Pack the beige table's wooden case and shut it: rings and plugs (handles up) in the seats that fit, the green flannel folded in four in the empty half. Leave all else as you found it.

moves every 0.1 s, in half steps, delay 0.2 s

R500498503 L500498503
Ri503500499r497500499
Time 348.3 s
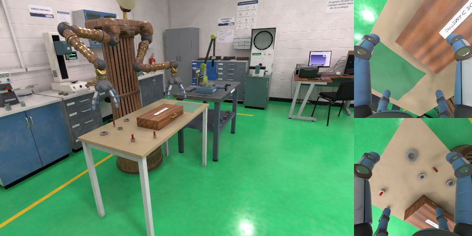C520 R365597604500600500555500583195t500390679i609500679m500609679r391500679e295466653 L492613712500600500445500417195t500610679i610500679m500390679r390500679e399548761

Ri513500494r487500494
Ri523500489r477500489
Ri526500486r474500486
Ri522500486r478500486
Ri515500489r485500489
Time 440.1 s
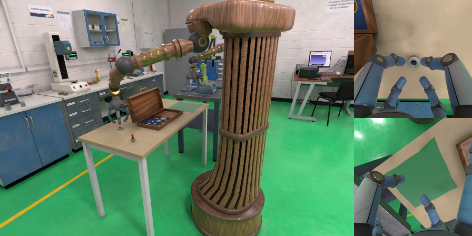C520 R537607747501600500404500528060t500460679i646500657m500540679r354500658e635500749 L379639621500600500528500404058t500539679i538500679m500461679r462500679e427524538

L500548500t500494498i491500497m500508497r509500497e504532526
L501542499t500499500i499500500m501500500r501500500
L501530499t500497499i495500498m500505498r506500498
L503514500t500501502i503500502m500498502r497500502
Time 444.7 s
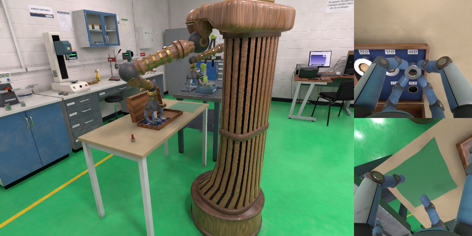C520 R537607747500600500404500528060t500460679i646500657m500540679r354500658e635500749 L449643623500600500528500404036t500528678i528500677m500472678r472500677e432532528

L503510497
L501512499
L501512499
L501506499
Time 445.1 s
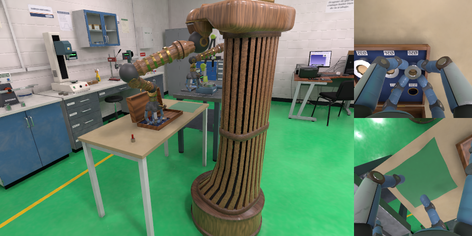C520 R537607747500600500404500528060t500460679i646500657m500540679r354500658e635500749 L449645623500600500528500404036t500528678i528500677m500472678r472500677e433533528

hold
hold
Lt500491496i492501496m501513494r509501496
Lt500497499i497500499m500504498r503500499
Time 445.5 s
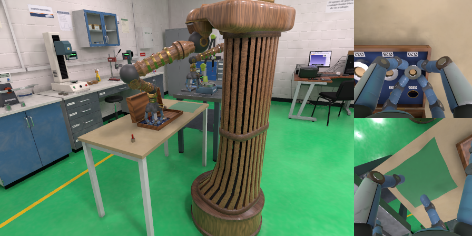C520 R537607747500600500404500528060t500460679i646500657m500540679r354500658e635500749 L449647623500600500528500404036t500528678i528500677m500472678r472500677e433534528

Lt500501500i501500500m500499500r499500500
Lt500501500i501500500m500499500r499500500
Lt500502500i502500500m500499500r498500500
Lt500502500i502500500m500498500r498500500
Lt500503500i503500500m500497500r497500500
Li502500500r499500500
Li499500500m500499500
Lt500501500i497500500
L501496499t500498500i502500502m500502500r499500502
L503478497t500496500i499500502m500505500r501500502
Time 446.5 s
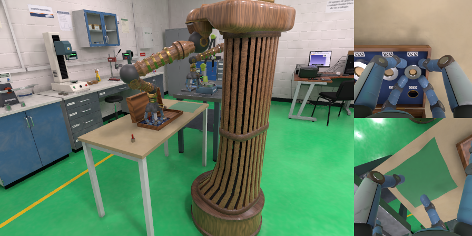C520 R537607747500600500404500528060t500460679i646500657m500540679r354500658e635500749 L449647623500600500528500404045t500532679i532500677m500467679r469500677e433534528

L498460491i498500501r502500501e490470495
L485456468t500496500i496500500m500505500r505500500
L470462443i495500500r505500500
L460474426t500501500i498500500m500501500r501500500
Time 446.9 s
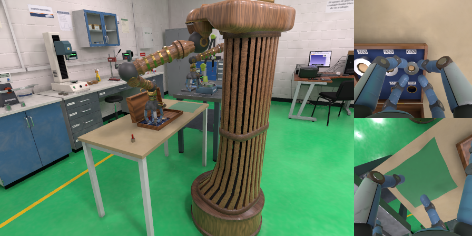C520 R537607747500600500404500528060t500460679i646500657m500540679r354500658e635500749 L448641621500600500528500404037t500528678i531500679m500471679r469500679e432531527

L457486417t500496498i493500497m500507497r507500497
L454490414t500499500i498500500m500501500r502500500
L454490414t500497499i496500498m500504498r505500498e523454442
L454490417t500495498i492500496m500508496r509500496e524456446
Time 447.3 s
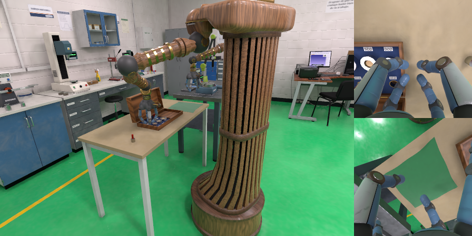C520 R537607747500600500404500528060t500460679i646500657m500540679r354500658e635500750 L439636605500600501528501404030t500525678i525500677m500476678r475500678e436522512

L454488417t500491496i486500493m500514493r514500493e528462448
L454488417t500493497i490500496m500510495r510500495
L456488416t500506503i508500505m500491505r491500505
L459490419
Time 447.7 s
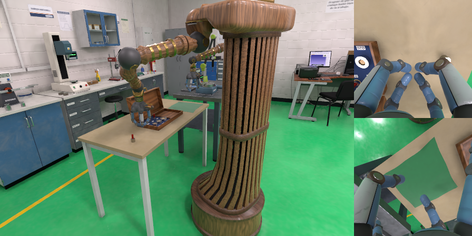C520 R537607747500600500404500528060t500460679i646500657m500540679r354500658e635500749 L428634586500600501528500404013t500518675i516500673m500486673r485500673e443512498

L462490426
L469492442t500502501e515478481
L479494459r499500500
L490496480
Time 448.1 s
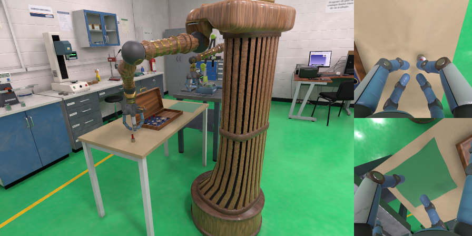C520 R537607747500600500404500528060t500460679i646500657m500540679r354500658e635500750 L419632569500600501528500404031t500526679i525500679m500475679r475500679e450505487

L499496496
hold
hold
hold
hold
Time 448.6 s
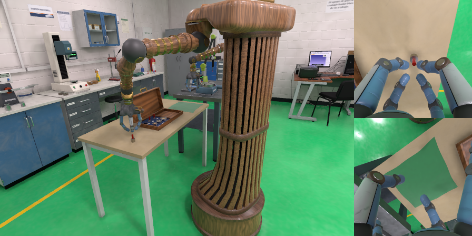C520 R537607747501600500404500528060t500460679i646500657m500540679r354500658e635500749 L416632565500600500528500404032t500526679i526500679m500474679r475500679e452503485

hold
L506498500
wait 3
L501512499
L499530496t500497500i497500500m500503500r503500500
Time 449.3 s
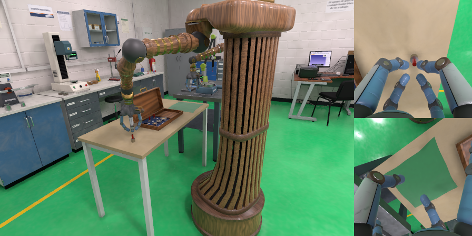C520 R537607747501600500404500528060t500460679i646500657m500540679r354500658e635500749 L417632565500600500528500404032t500526679i526500679m500474679r475500679e452503485

L499540496t500497499i496500498m500504498r503500498
L500540497t500494497i490500496m500510496r509500496
L501536499t500499499i498500499m500502499r502500499
L501526499t500496499i494500498m500506498r506500498
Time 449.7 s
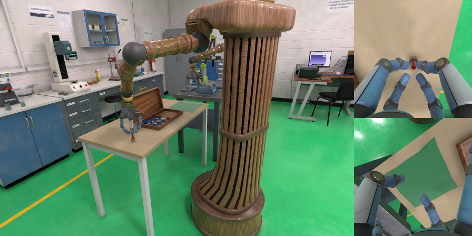C520 R537607747500600500404500528060t500460679i646500657m500540679r354500658e635500749 L416638564501600500528500404028t500524679i524500679m500476679r476500678e452508486

L503512500t500493497i491500495m500510495r510500495
L503502500t500491495i487500493m500513493r513500493
Lt500504503i507500504m500493504r493500504
Lt500506503i507500504m500493504r493499504
